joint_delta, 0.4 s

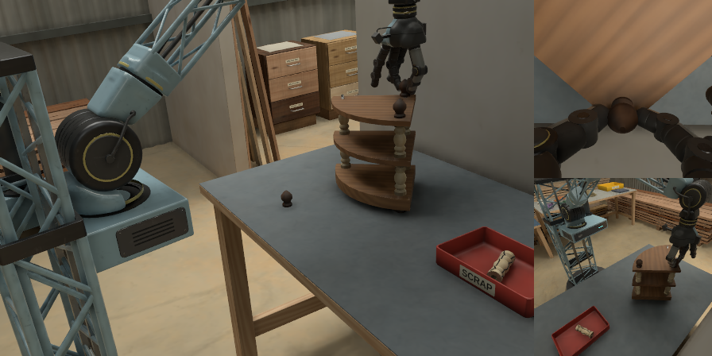R joints 3 46 5 63 -4 72 -79, 898 -1 294, 0 0 -100, 16 99 0, 25, tips 0 -26 175, 30 94 177, 0 22 177, -30 103 174. Torso joints 475. Base. Camera -215 -1014 684, 49 78 -39, 82 -57 -10

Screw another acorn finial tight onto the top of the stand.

R454500412503564497894485t500518493i500500500m500472488r500505496 B500500500
